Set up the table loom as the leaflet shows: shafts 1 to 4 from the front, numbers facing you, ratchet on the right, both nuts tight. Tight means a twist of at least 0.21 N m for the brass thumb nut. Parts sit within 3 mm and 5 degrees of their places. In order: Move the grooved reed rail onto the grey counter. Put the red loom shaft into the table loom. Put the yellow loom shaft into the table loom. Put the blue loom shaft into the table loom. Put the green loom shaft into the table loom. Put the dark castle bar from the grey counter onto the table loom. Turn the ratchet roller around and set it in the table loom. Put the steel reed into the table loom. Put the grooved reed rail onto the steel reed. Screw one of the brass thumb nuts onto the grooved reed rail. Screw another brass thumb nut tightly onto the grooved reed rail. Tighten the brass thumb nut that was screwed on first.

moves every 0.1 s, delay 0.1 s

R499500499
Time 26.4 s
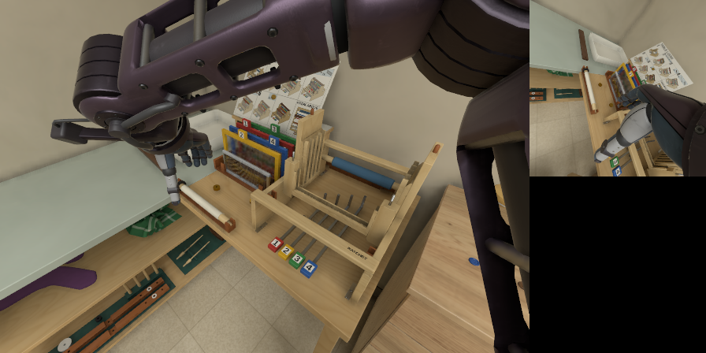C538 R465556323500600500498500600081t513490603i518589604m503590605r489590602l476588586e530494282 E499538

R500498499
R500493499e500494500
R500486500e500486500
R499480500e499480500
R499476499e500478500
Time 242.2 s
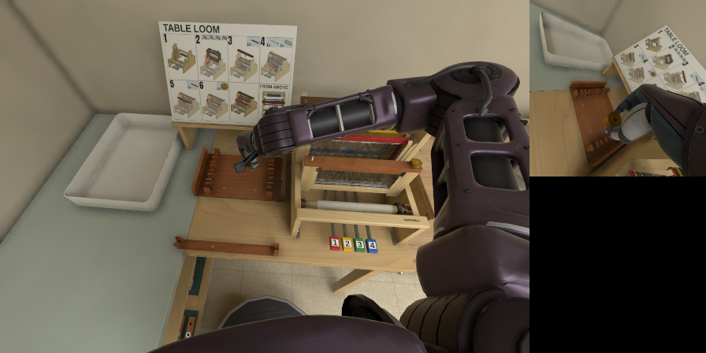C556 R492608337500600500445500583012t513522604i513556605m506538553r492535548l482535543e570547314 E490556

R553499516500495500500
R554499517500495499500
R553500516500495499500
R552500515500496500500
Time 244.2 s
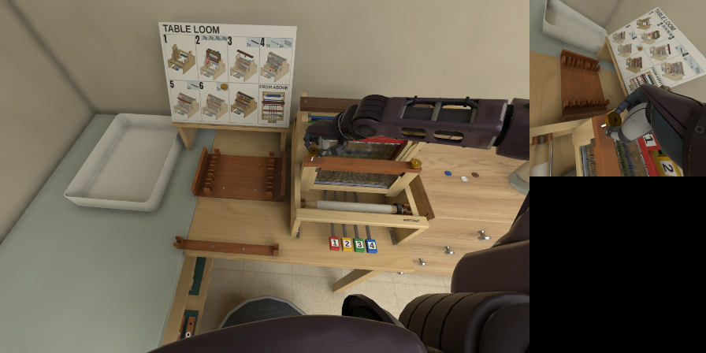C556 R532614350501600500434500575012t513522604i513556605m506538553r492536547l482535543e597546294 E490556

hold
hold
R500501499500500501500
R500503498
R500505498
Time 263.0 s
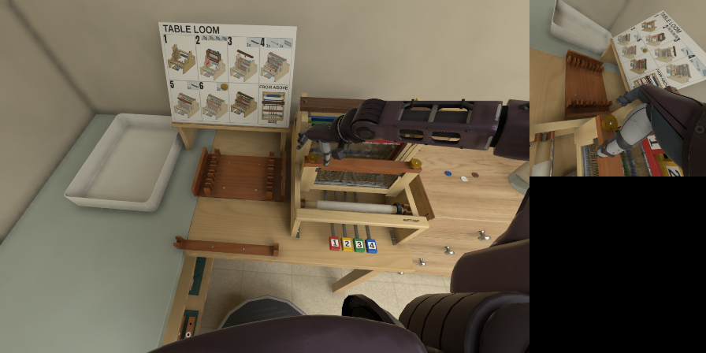C556 R532617349500600500430500572074t512497604i520582606m506585605r492534555l482533550e596546295 E490556

R499506499t500506500i500503498m500494500
R499505499501500501500t500507500
R499504499t500507500i501508498m500495500
R499503499500500500500t500506500m500495500
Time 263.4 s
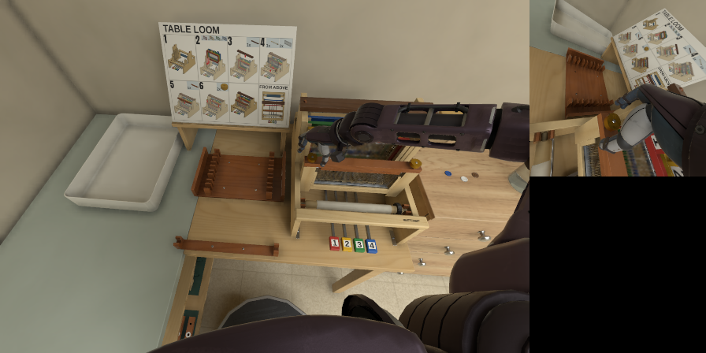C556 R532619350500600500430500572062t512504604i519579607m505579605r492534555l482533550e596547295 E490556

Rt500505500m500495500
Rt500505500i500503499m500495500
R499500499t500504500m500495500
Rt500503500m500495500
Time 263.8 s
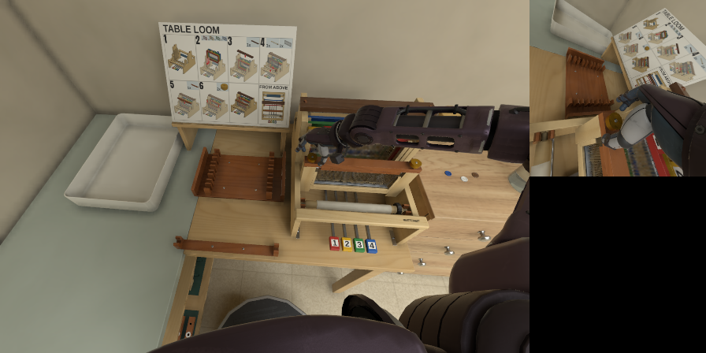C556 R532620349500600500430500572057t512511604i520587605m505573605r492534555l482533550e595548295 E490556

Rt500503500m500495500
Rt500503500m500495500
Rm500495500
Rt500498500m500495500
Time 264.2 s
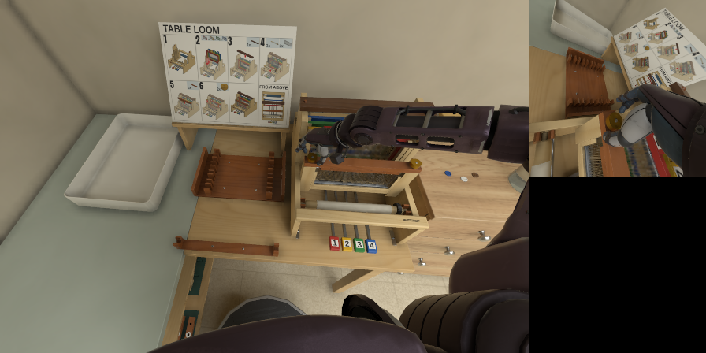C556 R532620349500600500430500572050t512515604i520586605m505567605r492534555l482533550e595548295 E490556

Rt500497500m500495500
Rm500495500
Rm500495500
Rt500499500m500495500
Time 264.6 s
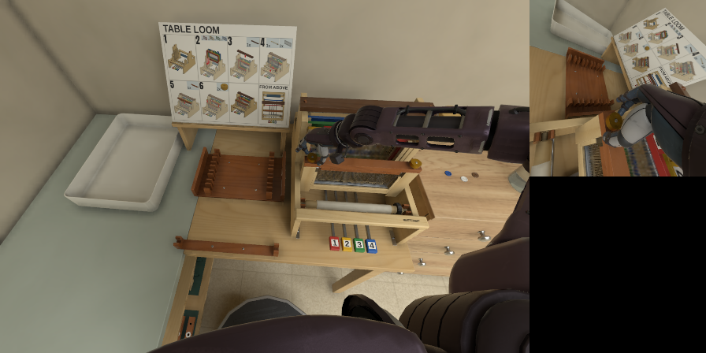C556 R532620349500600500430500572048t512513604i520586605m505561605r492534555l482533550e595548295 E490556

R499499499500502500500t500499500m500495500
R499500499500505500500m500495500
R499500499500510500500m500495500
R499500499500516500500t501505500i500498501m500498499
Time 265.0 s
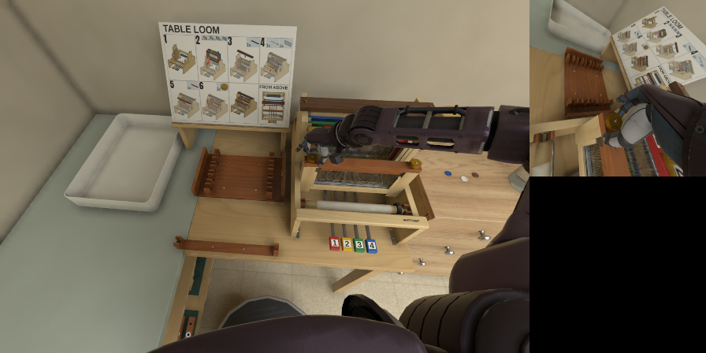C556 R532620349500600500432500573047t512512604i520586605m505557605r492534555l482533550e596548295 E490556

R499500499500521500500t501513499i500494502m500495498r500500498l500500498
R500499499500523500500t502521496i499490503m499492496
R499499499501523500500t502520495i499490502m499490496r500500497
R499499499501522500500t502519494i499491501m499487495l500500498
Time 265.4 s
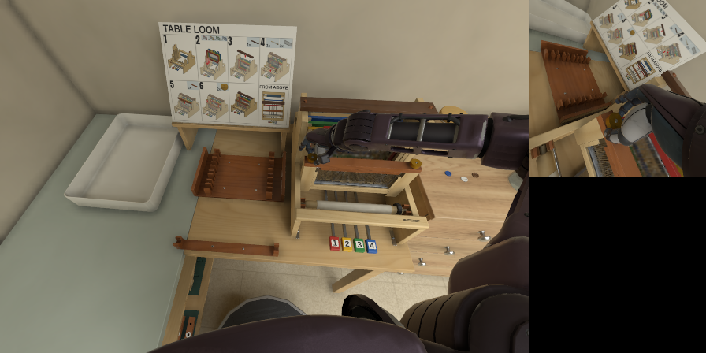C556 R532620350499600500454500589035t513520604i520581607m505555605r492534554l482533548e596551295 E490556

R498499499500522500500t501517495i500494500r500500498e493504507
R499499499500521500500t502516495i500497499m500486494r500500498l501500498
R499499500500520500500t503516495i500500498m500485494r500500498l501501498
R499499499500519500500t504517495r500500498
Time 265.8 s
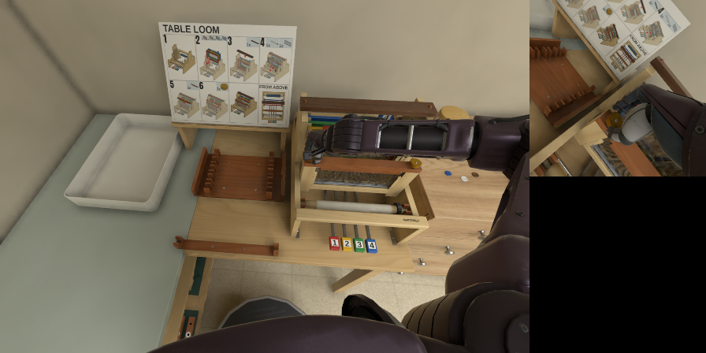C556 R532620349499600501483499598026t511522603i519567609m505555605r492534552l482533546e593553297 E490556

R499499499500518500500t505517495m498484494r500500498l500500498
R499500499499517499500t506519494i500500499m498483493r500500498l500500498
R499499499499517499500t506520494i500498499m498481493r500501498e489500510
R499499499500517500500
